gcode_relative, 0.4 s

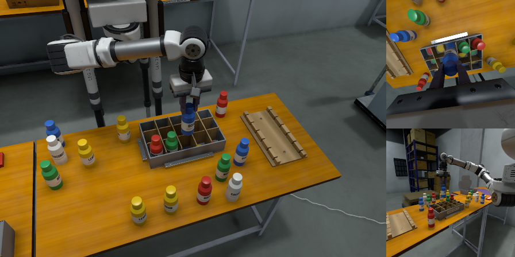R 667 118 226, 0 0 -100, -1 -100 0, 28. Base. Camera 1255 -124 824, -62 28 -73, 34 94 6

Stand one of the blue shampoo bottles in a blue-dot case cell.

G91 G1 X0.2 Y-0.1 Z-25.9 A0.0 B0.0 C0.0 S22.0
